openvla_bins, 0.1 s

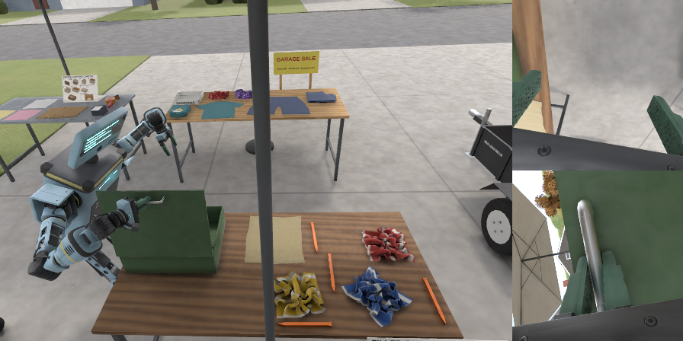R -445 126 1278, 53 -39 76, 4 90 43, 12. L -506 -131 1868, 33 80 51, 12 -57 82, 110. Base. Camera 1265, -5 -83 -56

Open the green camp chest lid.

127 134 121 136 128 128 19 128 128 128 128 128 128 255 128 128 128
